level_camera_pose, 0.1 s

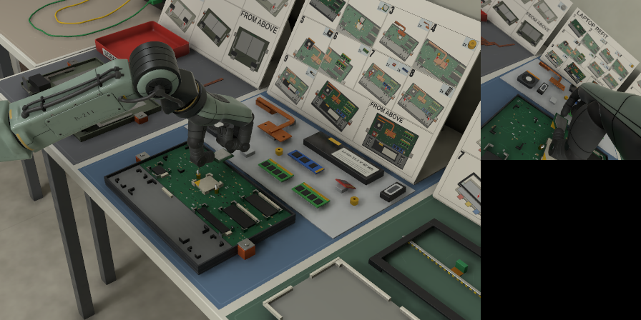R -52 747 1053, 1 100 0, 81 -1 59, 16, tips 23 31 129, 24 79 131, 8 54 76, -14 51 67. Base. Camera 790, -2 58 81, 100 3 0
R487687513501600500581499559016t500500500i500500500m500500500r500500500 B500500500

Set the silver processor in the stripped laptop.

R482689505500600500580500560001t501506498i501493497m500499501
